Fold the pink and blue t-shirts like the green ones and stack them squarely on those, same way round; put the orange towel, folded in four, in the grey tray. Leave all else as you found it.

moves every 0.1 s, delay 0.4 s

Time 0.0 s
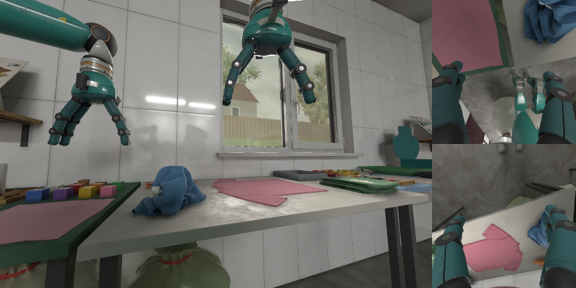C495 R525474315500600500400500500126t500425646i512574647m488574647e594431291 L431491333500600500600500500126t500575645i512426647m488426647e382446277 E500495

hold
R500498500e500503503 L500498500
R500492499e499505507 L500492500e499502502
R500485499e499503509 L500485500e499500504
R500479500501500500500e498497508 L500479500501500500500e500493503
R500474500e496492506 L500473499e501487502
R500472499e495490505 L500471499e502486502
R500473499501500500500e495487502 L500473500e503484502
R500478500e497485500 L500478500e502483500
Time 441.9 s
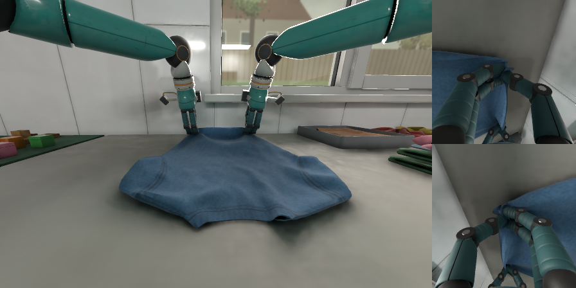C515 R531522378492592539499539408000t500496642i512507645m488507645e590464304 L482522379509592538501461592000t500505642i512493646m488495645e420465307 E500515

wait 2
R501501500499500500500 L501501500499500500500
R501503501497500499500 L502502501497500501500
R502505502494500498500 L503504502494499502500
R503506503491501497500 L503506504491499503500
R504507504490501497500 L504507504490499503500
R503508504490501497500 L505507503490499503500
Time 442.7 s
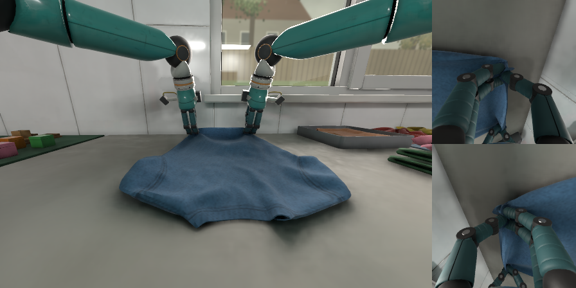C515 R532522378492592537499537407000t500496642i512507645m488507645e589464305 L482522379509592537501462593000t500505642i512493646m488495645e422465308 E500515

R503508504490501496500 L505507503490499503500
R503507503491500497500 L504507503491499503500
R503506502494500498500 L503505503494499502500
R502504501496500498500 L502503502496500502500
R501502502t500511494i500489495m500489495 L501501502498500501500t500489494i500512494m500511495
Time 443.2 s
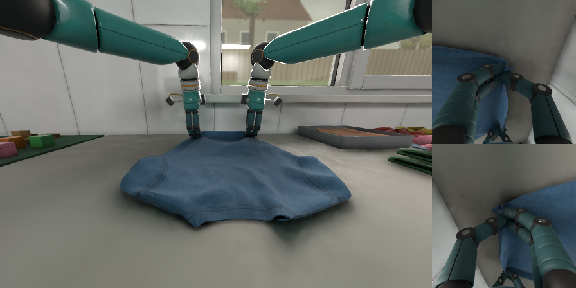C515 R533526380497598521499521402000t500496642i512507645m488507645e578466308 L484526380503598521501479598000t500505642i512493646m488495645e436467310 E500515

R500500504t500498500i500500499m500500499 L500500503t500501500i500501498m500500499
R500500504499501500500t500488503i500509501m500508501 L500500504499500500500t500512503i500491500m500490501
R499500503498500500500t500488504i500508502m500508502 L501500504t500511504i500493501m500491502
R500500503t500484504i500512502m500512502 L500500503499500500500t500515503i500488501m500487501
R500500504t500493501m500506501 L500500503t500507501i500494501m500494501
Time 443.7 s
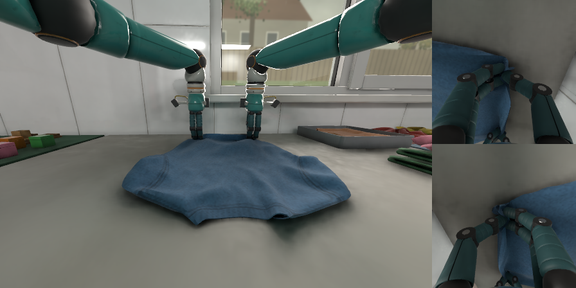C515 R535528381500599512500512401000t500495642i512507645m488508645e571468309 L485528381500599512501488599000t500505642i512493646m488494645e446468310 E500515

R500500504t500493500i500512501m500507500 L500500503t500507500i500492500m500492500
R500501504t500498500m500503500 L500500503t500503500i500496500m500496500
R500501503t500494500i500512500m500507500 L500499504t500506500i500493500m500493500
R500500503t500496500i500510500m500504500 L500499504t500503500i500496500m500496500
R500499503501501500500t500494500i500512500m500506500 L500498503501500500500t500506500i500494500m500494500
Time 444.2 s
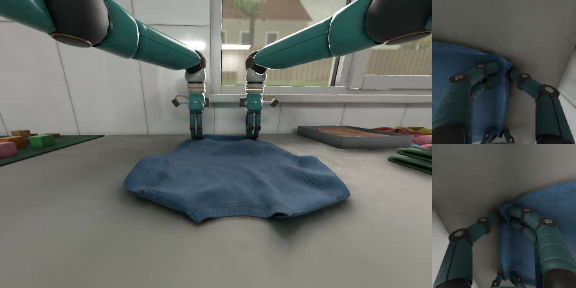C515 R534528383500599510500510401021t500480646i512518646m488518647e567468310 L486528383501599510501490599021t500520646i512482646m488482647e452469310 E500515

R500497503502501500500i500509500 L500496503502500500500t500504500
R500491502504500500500m500503500 L500491502503500500500
R501487500504500500500i500503501 L500487500504499500500
R500488498503500501500i500496501 L499488498503499500500
R500491498i500493501 L499491498502499500500
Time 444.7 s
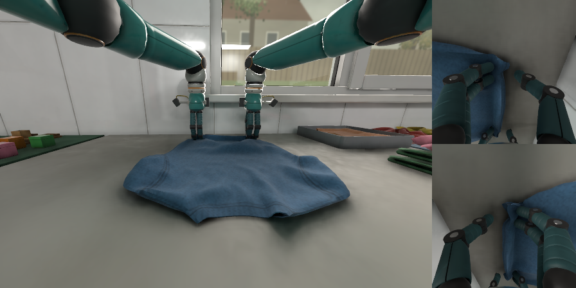C515 R534527384500599511499511401039t500473646i512531646m488526647e565468310 L485527385501599511501489599036t500527646i512474646m488474647e455468310 E500515

R500489497501502501500i500493500 L499490497501499499500
R501484495501503501500 L499485495501498498500
R500480493502503502500 L498481493502497498500
R500479492502503502500e515487496 L498479492502497498500
R500480493502503502500e513486496 L498480493502497498500e482486497
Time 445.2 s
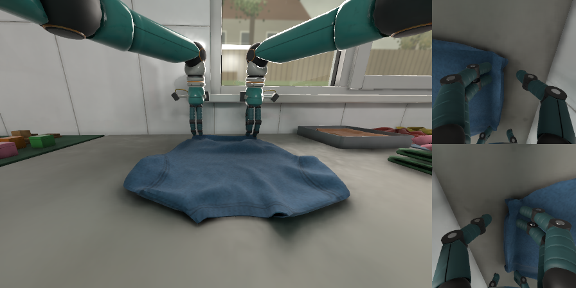C515 R534521384499599516498516401041t500471646i512530647m488528647e571464309 L485521384501599517499483599040t500529646i512472646m488472647e446465310 E500515

R500482494501503502500 L499482494501497498500
R500487496501502501500 L499487496501498499500
R500493497 L499494497500499499500
L499496499
R500499500500500501500
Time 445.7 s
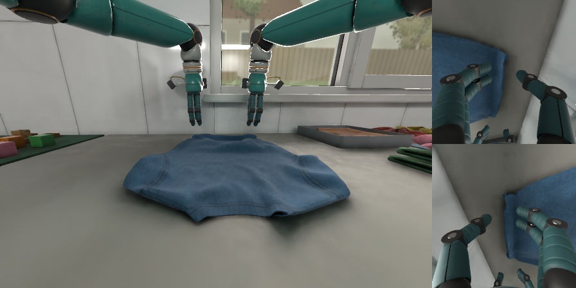C515 R534510380497598520492520402040t500471646i512528647m488528647e578458307 L484510381503598521493480598040t500529646i512472646m488472647e437459310 E500515

hold
hold
R499501500500502500500m500501500 L499500498500498500500
R498501500500504501500t500498500i500502500m500502500 L498500494500496500500
R495500500500507501500 L496500488499493499500
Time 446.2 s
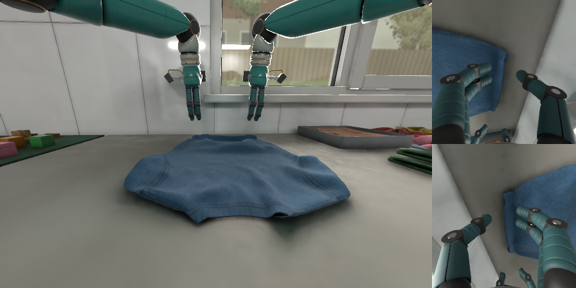C515 R535508380496598521491521403040t500471646i512528647m488528647e580457307 L484508380504598521492480598040t500529646i512472646m488472647e435458309 E500515

R493500500501510502500t500497500i500503500m500503500 L494499483499489498500
R492500501501513503500t500497500i500503500m500503500 L492498478499486498500
R492500501501515503500t500497500i500503500m500504500 L491498475498485498500
R491500501502516503500t500497500i500503500 L491499475498484498500
R491501500502516504500t500497500i500503500m500503500 L491499475498484498500
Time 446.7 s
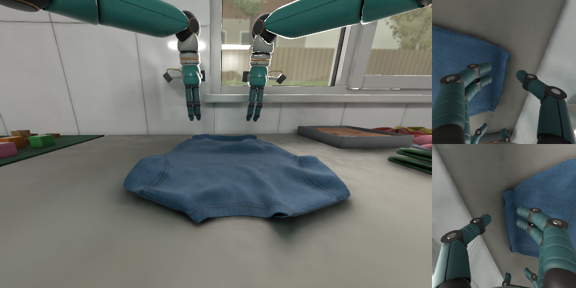C515 R533509380497598521483521404043t500469646i512530647m488529647e578457307 L483508376503598520484480597040t500529646i512472646m488472647e430457309 E500515

R491501500501516504500t500497500i500503500m500503500 L491498475498484498500e480493493
R491501501501516503500t500496500i500504500m500504500 L491498475497484497500
R491500501501516503500i500504500 L492498475497484497500
R492501501501516503500t500497500i500504500m500503500 L492499474498484498500
R492501501501516504500t500497500i500503500m500503500e495497500 L492499475498484498500
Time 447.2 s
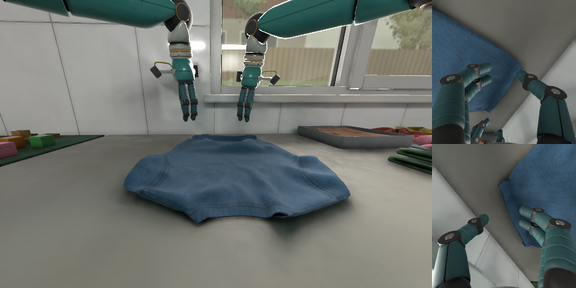C515 R529509380497597525455521413052t500465646i512534647m488534647e576458308 L478507363501598519456484588040t500529646i512472646m488472647e418455305 E500515

R491502501502516504500t500496500i500503500m500504500 L493500475498484498500
R491503501502515504500t500496500i500503500m500504500 L494501475497484498500
R492503501501515504500t500496500i500504500m500504500 L495502476497485499500t500498500m500501500
R492504502501515505500t500497500i500504500m500503500 L497504478497486499500t500499500i500501500
R492505503501515505500t500496500i500504500m500504500 L498505479497486499500
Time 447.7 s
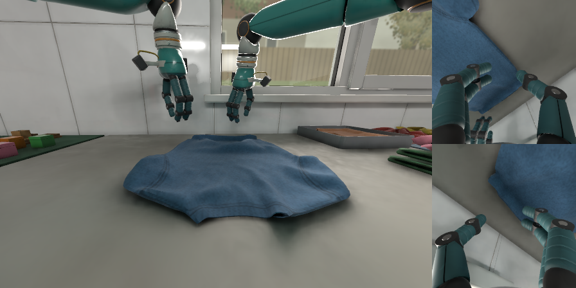C515 R523509381499596529428519434062t500460646i512539647m488539647e573457308 L473506348500599515429489569040t500529646i512472646m488472647e408454301 E500515

R492506503501515505500i500503500 L498506479497486499500e494497496
R492506503502515506500t500496500i500504500m500504500 L498506478497486499500
R492507502502515506500 L499506478497486499500
R493507502501515506500t500496500i500504500m500504500 L500507479497486499500
R492506503501515506500 L500507479497486499500
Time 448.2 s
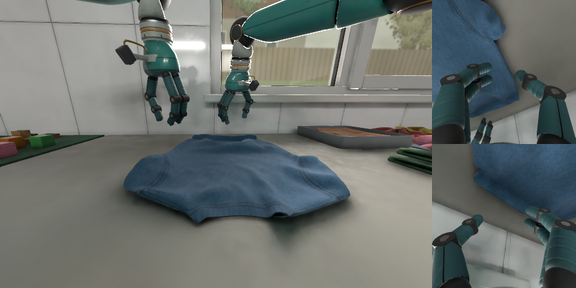C515 R519512382500595531411513457073t500454646i512544647m488544647e569459309 L471508335499599510412494548038t500528646i512473646m488473647e404454299 E500515

R492506503502515505500t500496500i500504500m500504500 L499507478497486499500
R492507503502515505500 L499507478497486499500
R493507503501515505500t500497500i500504500m500504500 L499507479497487499500
R494506503501514505500e493502501 L499506481497488499500
R494505502501511504500t500498500e495500500 L500505484498489499500
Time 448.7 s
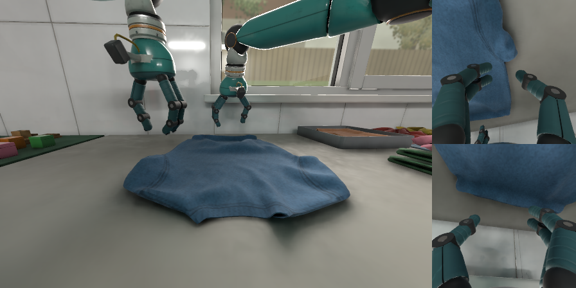C515 R515515384498594534402505482081t500450646i512548647m488548647e567462310 L471512325499600506403497526038t500528646i512473646m488473647e400454297 E500515

R496503502501508503500 L500504488498492499500
R498502501501505502500 L500503493499496499500
R499501500 L500501497499498500500
hold
R500500500500500500500 L500500500500500500500
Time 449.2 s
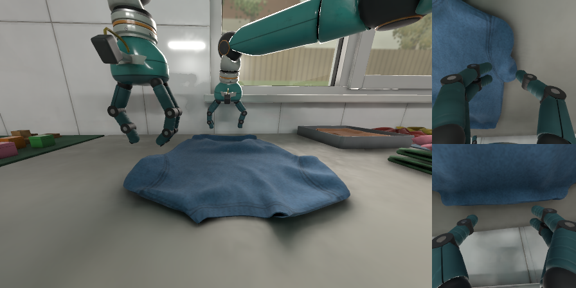C515 R512518385499593537400497507089t500447646i512552647m488552647e563463310 L471515314500600501400500503038t500528646i512473646m488473647e398455296 E500515

hold
R500501500
R500505500
R500510500
R500512499
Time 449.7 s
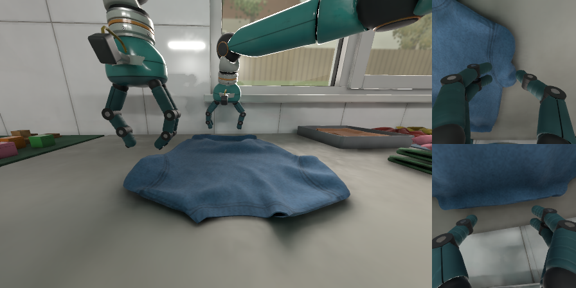C515 R511518385499593537401495510089t500446646i512552647m488552647e563463310 L471515313500600500400500500038t500528646i512473646m488473647e398455296 E500515

R500513499
R500513500
R499512500
R500510501
R500508502
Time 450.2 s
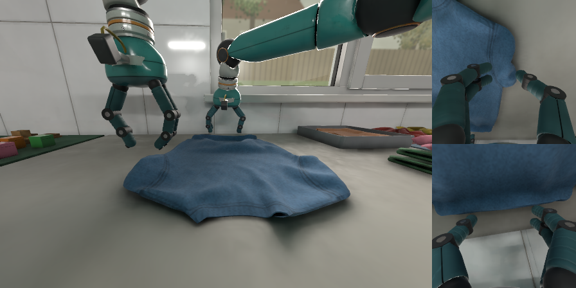C515 R511524385499593538401495510089t500446646i512552647m488552647e564466310 L471515313500600500400500501038t500528646i512473646m488473647e398455296 E500515

R500506503
R500504503
R500502505
R500502508
R500502509
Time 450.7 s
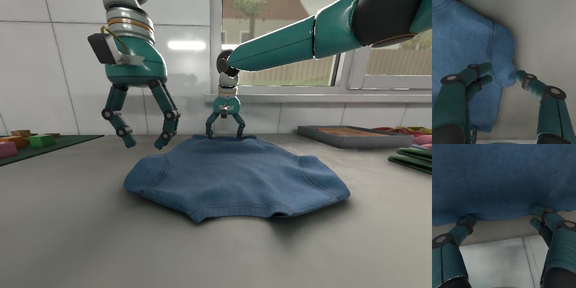C515 R511528386499593537401495510089t500446646i512552647m488552647e563469310 L471515313500600500400500501038t500528646i512473646m488473647e398455296 E500515

R500502509
R500502510t500501500
R500502510
R500502510
R499502509t500501500
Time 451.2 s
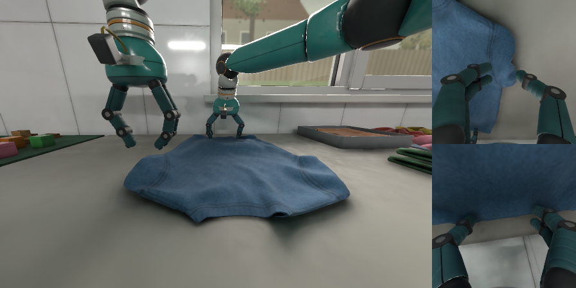C515 R511528390500593537401496510090t500445646i512552647m488552647e558470310 L471515313500600500400500501038t500528646i512473646m488473647e398455296 E500515

R499501508i500501500
R500499507
R500495505
R500490502
R500485499
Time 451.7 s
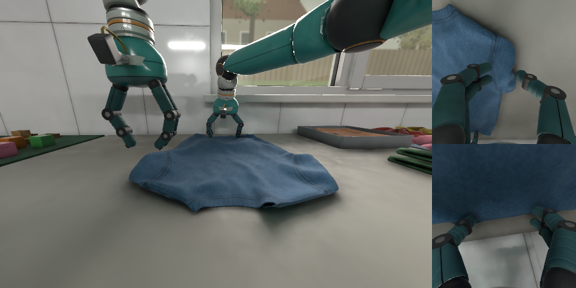C515 R511528394500593537401496510090t500446645i512553647m488552647e552471310 L471515313500600500400500501038t500528646i512473646m488473647e398455296 E500515

R500483496
R500483492
R501484490
R500490493e509490500
hold
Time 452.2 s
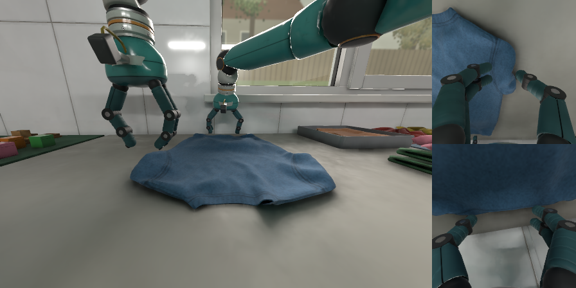C515 R511522394499593537401495510090t500446645i512553647m488552647e552468310 L471515313500600500400500501038t500528646i512473646m488473647e398455296 E500515

R500500500
hold
hold
L502500500 B500501500
L504500500 B500504500
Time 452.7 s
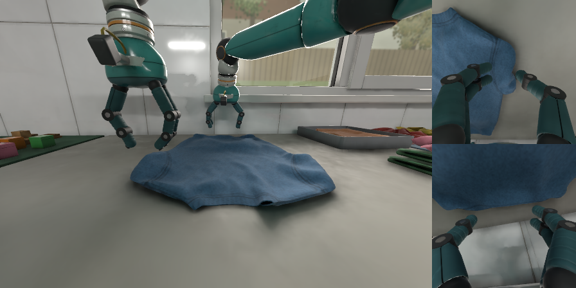C515 R511519391499593538401495510090t500446645i512553647m488552647e556465310 L471516313500600500400500501038t500528646i512473646m488473647e398455296 E500515

L506500500 B500507500
L508500500 B500509500
L511500500 B500511499
L513500500 B500513499
L513500500 B500514500
L514500500e513498507 B501515500
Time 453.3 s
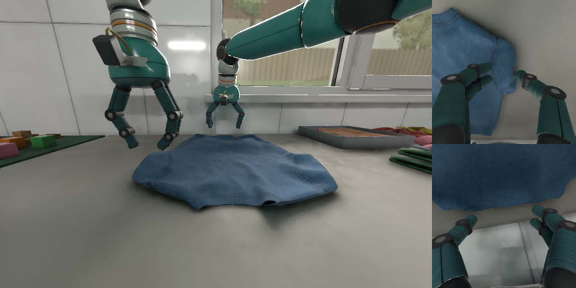C515 R511519392499593537401495510090t500446645i512553647m488552647e556465310 L473516313500600500400500501038t500528646i512473646m488473647e400456297 E500515

L515500499e513498507 B501515499
L514500500e512499507 B500514499
L513500500e512500506 B500514500
L512499499e511499505 B500513500
L510500499 B500511500
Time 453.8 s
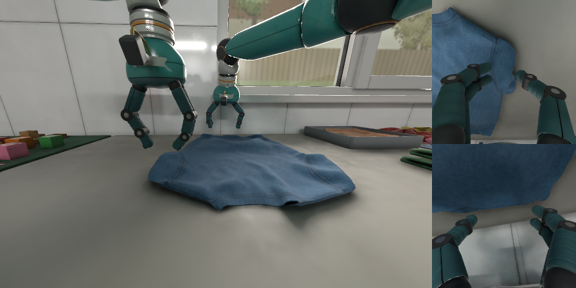C515 R511519391499593538401495510090t500446645i512553647m488552647e556465310 L480516313500600500400500501038t500528646i512473646m488473647e406456301 E500515

L508500500 B500508500
L506500500 B500505500
L504500500
hold
hold
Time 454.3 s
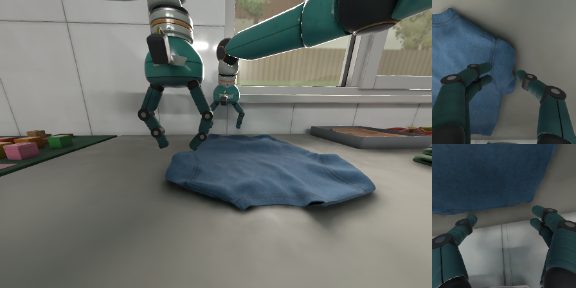C515 R511519391499593537401495510090t500446645i512553647m488552647e556465310 L486516312500600500400500501038t500528646i512473646m488473647e412455303 E500515

hold
hold
Rt500501500
R499500499t500503500i500497500m500498500 L500501500
R498501498499500500500t500505500m500497500
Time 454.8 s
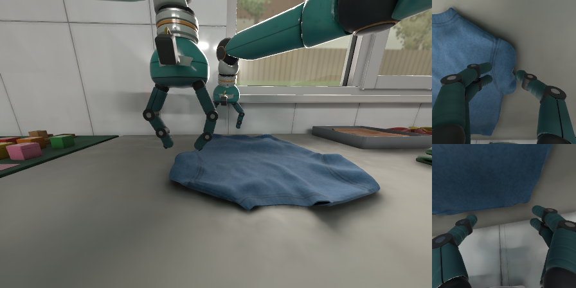C515 R511519392499593537401495510090t500446645i512553647m488552647e556465310 L487516312500600500400500501038t500528646i512473646m488473647e413455304 E500515

R497502497t500503500 L501502501
R496502496498500501500t500501500i500500499m500500499 L501503501
R496502496t500506500i500494500m500494500 L501503501
R495502496498500501500t500501500i500497500m500497500 L501503500
R495502495498501501500t500502500i500495500m500494500 L501503500
R495502496498501501500t500501500i500495500m500495500 L501503501
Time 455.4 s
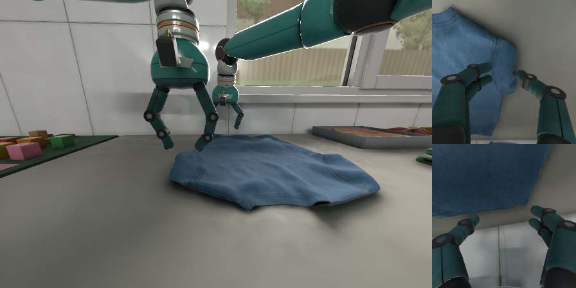C515 R510519390499593535401495510083t500450645i512550646m488550646e556465310 L488517313500600500400500501038t500528646i512473646m488473647e413456304 E500515

R496502496498500500500t500506500i500495500m500495500 L501503501
R496502496498500500500t500508500i500495500m500495500 L500503501
R496502496498500501500t500506500i500495500m500495500 L500503501
R496502496498500501500t500504500i500495500m500495500 L501503501
R496502495t500505500i500495500m500495500
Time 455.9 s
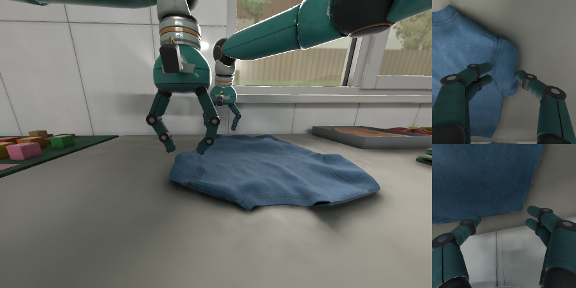C515 R507520388498595532401494511070t500456645i512543647m488542646e554465310 L488518313500600500400500501038t500528646i512473646m488473647e414457304 E500515

R496502495498500501500t500505500i500495500m500495500 L501502500
R496502496t500505500i500495500m500495500 L501503500
R495502496498501501500t500505500i500495500m500495500 L501503501
R495502496t500505500i500495500m500495500 L501503501
R496502496498500500500t500505500i500495500m500495500 L501503501
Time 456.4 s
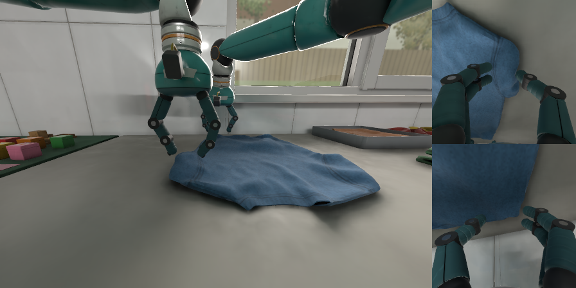C515 R505521385496596529401493511056t500463645i512537647m488536647e554466310 L489519313500600500400500501038t500528646i512473646m488473647e414458305 E500515

R496503496498500500500t500505500i500495500m500495500 L501503501
R496503496498500501500t500505500i500495500m500495500 L501503500
R497503496498500501500t500505500i500495500m500495500 L501504500
R497505497t500504500i500495500m500495500 L501511500
R497508498t500504499i500497499m500497499 L500518501
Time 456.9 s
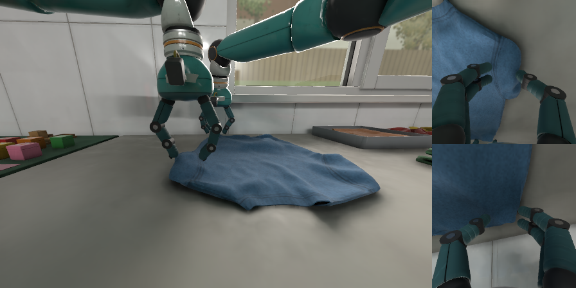C515 R503523383496596526401492512042t500471646i512530647m488529647e552467310 L489521314500600500400500501038t500528646i512473646m488473647e415459305 E500515

R498510499t500510497i500493498m500493498 L500518501
R500511500t500502500i500498500m500499500 L500513500
R500511500t500504499i500496500m500496500 L500507499
R500510500t500495501i500502501m500502501 L500503499
R500506500t500496501
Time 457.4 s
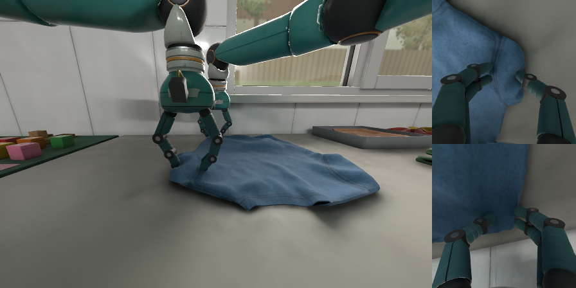C515 R501526382495597525401492512027t500479644i512523646m488522646e551469310 L490527314500600500400500501038t500528646i512473646m488473647e415462305 E500515

Rt500494502
hold
Rt500493503 Lt500499500i500501501
Ri500502501
Rt500492503
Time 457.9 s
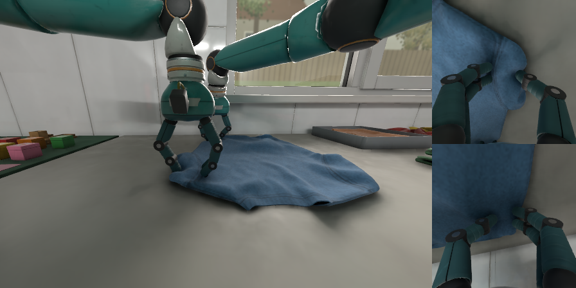C515 R501529382495597525401492512025t500480644i512522646m488522646e551470310 L490529314500600500400500500037t500528646i512473646m488473646e415463306 E500515

R501504500 Lm500501500
R501503500t500496502i500501500 Lt500497500i500503500m500503500
Rt500502500i500497499m500497500 L500502500t500494499i500505499m500504500
R502504500t500508498i500493498m500494499 L501502500t500487496i500511497m500509498
R503504500t500514495i500488497m500489497 Lt500479492i500517495m500516495
Rt500519492i500484495m500485495 L501502500t500477490i500519493m500519493
R501501500t500516493i500485495m500486495 L501501500t500483493i500516495m500516495
Rt500509496i500490497 L502500500t500489496i500511497m500511497
R502500500t500505499i500494499m500495499
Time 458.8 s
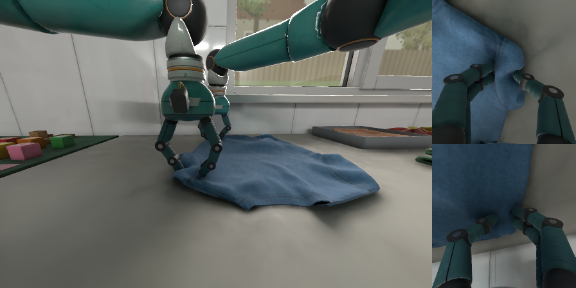C515 R502529382495597525401492512013t500486643i512517645m488516645e552470310 L490529314500600500400500500014t500514642i512484644m488483644e416463306 E500515

Rt500507498i500492498m500493498 L502500500t500488495i500512496m500511496
R502500500t500512495i500488496m500489496 Lt500486494i500513495m500513496
R502501500t500513493i500487494m500487495 L501500500t500486493m500513495
R502501500t500514493i500486494 Lt500485492i500514494m500514494
Ri500485494m500487495 Lt500484492i500515494m500514494
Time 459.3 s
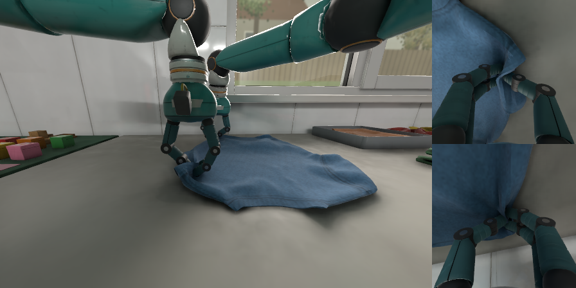C515 R502529382495597525401492512000t500496640i512509643m488508643e553470310 L491529314500600500400500501000t500507640i512491643m488490643e417464306 E500515

Rt500515492m500487494
hold
Ri500484493m500486493 Li500516493m500515494
Lt500483491
Lm500515493
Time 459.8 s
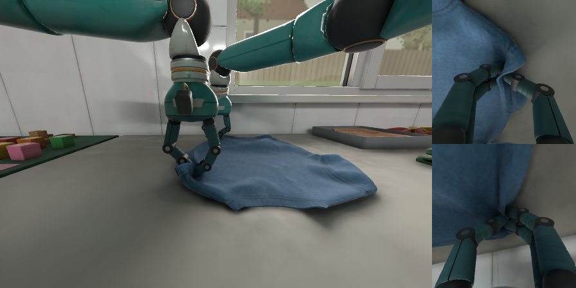C515 R503529381495597525401492512000t500496641i512508645m488506644e553470310 L491529314500600500400500501000t500506642i512492645m488491645e417464306 E500515

R501501501t500516491 L500499501m500516493
R501499501 L501497501t500482490i500516492
R501497500500500502500 L502494500500500501500
R502495500500499503500 L504491500500500502500i500517492
R504494500500498505500 L506489500501500504500
R504493500500497506500 L508489500501500506500
R506493500501496508500 L510489500501500507500
R507493500501496509500e524499500 L511490500501499507500m500516492e524488505
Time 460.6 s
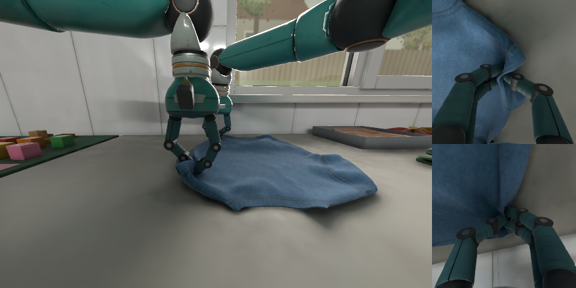C515 R503527382492597524401489511000t500496641i512508645m488506644e555470310 L492526314498600500400498501000t500506642i512492645m488491645e418462306 E500515

R507494501501496509500 L512491500501499507500e524487503
R507495501501495509500 L511492500501500507500e527492503
R507497500500495509500 L511494500501500508500e526494502
R507497500500496510500 L511494500501500508500
R507496501501496510500 L512494500502500507500
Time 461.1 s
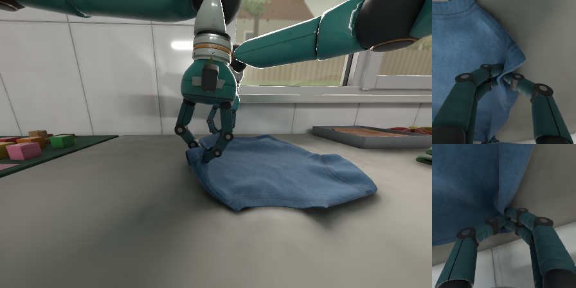C515 R506524382477594525403475505000t500496641i512508645m488506644e567470310 L497521314487599502401487500000t500506642i512492645m488491645e430456309 E500515

R508501500501496509500 L511498499501500507500
R507498500501496509500 L512497500501499508500
R507499500501495509500 L512498500501499508500
R507500501501495510500 L512500500501500508500e527494496
R507501501501496510500i500483492 L511501500501500507500e527492495
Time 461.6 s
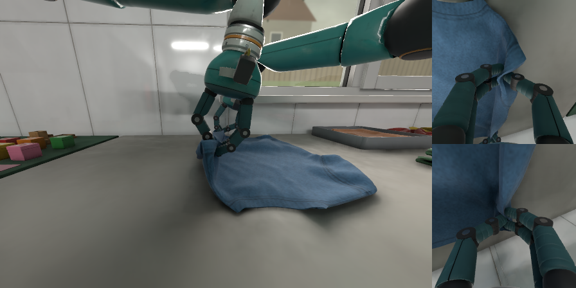C515 R509523382459588524409459496000t500496641i512508645m488506644e577474308 L503518314473596504404473499000t500506642i512492645m488491645e444454309 E500515

R507502500501496509500 L511502500502500507500e526496495
R506503500501496509500 L511504500502500507500e526497494
R505506500500496507500 L509508500501500506500e523498494
R505507500500497505500 L506509500500500504500e517498495
R502503501 L503506500e510498497
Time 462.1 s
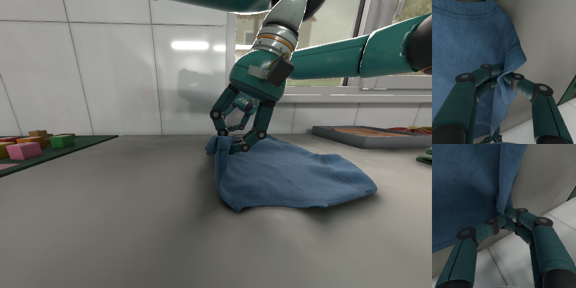C515 R513523382443579521418444488000t500496641i512508645m488506644e584480305 L508518314459591506409459498000t500506642i512492645m488491645e459452307 E500515

R500502501500500501500 L502504500e505497498
Le502498499
R500501500 L500501500501500500500
hold
L500500500500500500500
